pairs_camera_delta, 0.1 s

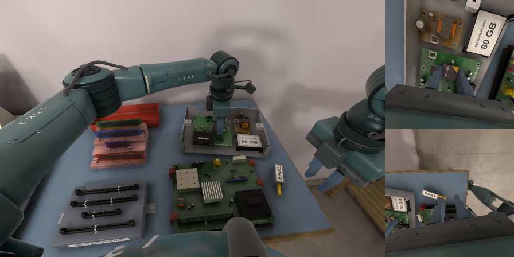R 257 103 363, 0 72 69, 32 66 -68, 24. L 91 -7 592, 6 72 69, -8 69 -72, 35. Base. Camera 437, 0 -72 -69

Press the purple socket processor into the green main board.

R: position x=+0 y=+0 z=+2 rotation rx=-0.1 ry=+0.0 rz=+0.0 | L: position x=-1 y=+12 z=+11 rotation rx=-0.5 ry=-0.3 rz=+0.3 grip=-10 | base forward=+0 left=+0 turn_left=+0.0
